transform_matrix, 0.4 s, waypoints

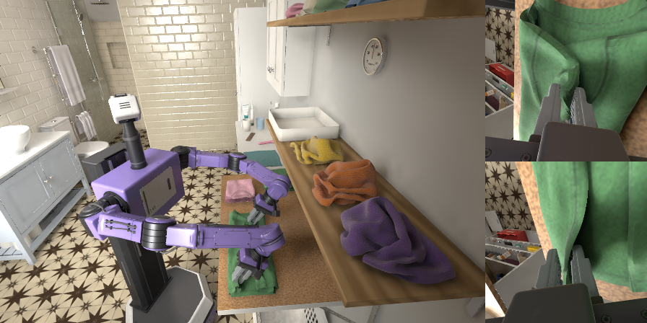R 557 -164 896, -47 -23 -85, 77 37 -53, 16. L 503 122 900, -52 -25 -82, 74 35 -58, 16. Base. Camera 808 -669 1647, -35 81 -47, 93 38 -3
right matrix: -0.430 0.768 -0.474 0.557 0.903 0.366 -0.226 -0.164 0.000 -0.526 -0.851 0.896; gripper: 0.016
left matrix: -0.433 0.736 -0.521 0.503 0.902 0.353 -0.249 0.122 0.000 -0.577 -0.816 0.900; gripper: 0.016
base: 0.000 0.000 0.000

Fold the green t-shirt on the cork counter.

right matrix: -0.433 0.897 -0.093 0.567 0.902 0.431 -0.042 -0.164 0.002 -0.102 -0.995 0.936
left matrix: -0.432 0.897 -0.090 0.513 0.902 0.430 -0.045 0.120 -0.001 -0.100 -0.995 0.935
